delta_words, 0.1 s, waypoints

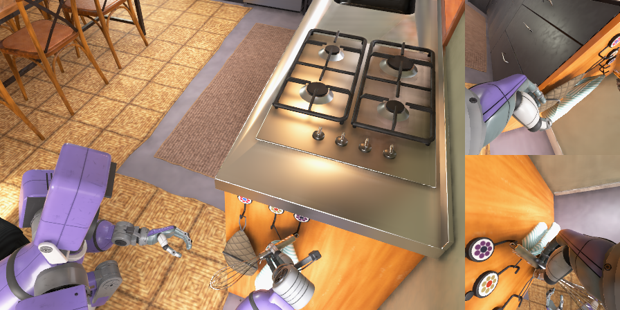R 115 886 452, -36 32 88, 40 90 -16, 14, tips 15 30 124, 20 60 125, 5 59 125, -12 58 122. L -176 1118 576, 75 22 -62, -63 -7 -78, 35, tips 15 -22 124, 21 -72 125, 4 -72 126, -12 -72 122. Camera 1650, 0 74 68, 100 0 0

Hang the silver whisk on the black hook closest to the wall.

R right 2 down 3 away 5 tipaway 1 ccw 1 close 14t501527490i500486495m500490496r500497499 L right 0 tipaway 0 open 1t500500500i500500500m500500500r499500500
